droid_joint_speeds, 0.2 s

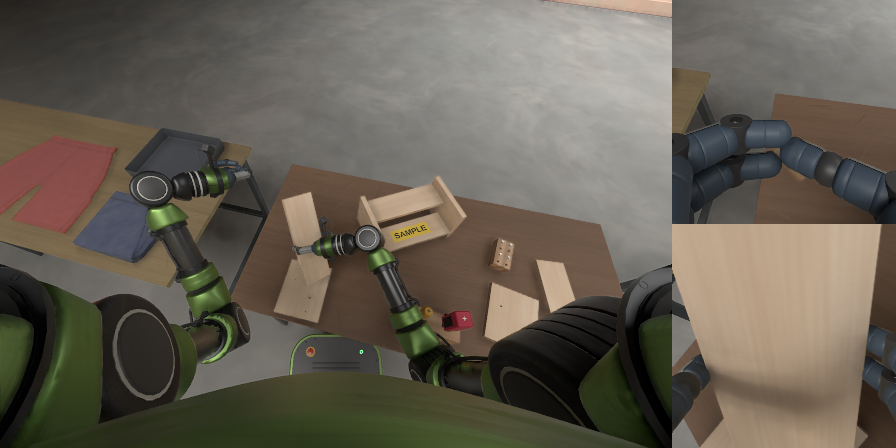R joints -23 -7 108 65 -74 66, 448 89 173, 42 56 -72, 53 -79 -31, 93, tips 0 -54 145, 12 56 147, -12 56 147. L joints 27 8 124 68 -100 63, 588 280 383, 84 -17 -52, -20 -98 0, 0, tips 0 6 129, 12 -5 129, -12 -8 131. Torso joints 720. Base. Head 0 60. Camera 100 1 909, 50 0 -87, 0 -100 0

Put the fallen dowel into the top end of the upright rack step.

[0.05, -0.11, -0.03, 0.39, -0.17, -0.84, 0.38, 0.000, 0.000, 0.000, 0.000, 0.000, 0.000, 0.000, 0.000, 0.000, 0.00, 0.00, 0.00, 0.00, 0.00, 0.00, 1.00, 0.000, 0.000, 0.000, 0.000, 0.000, 0.000, 0.000, 0.000, 0.000, 0.000, 0.000, 0.000, 0.00, 0.00, 0.00]
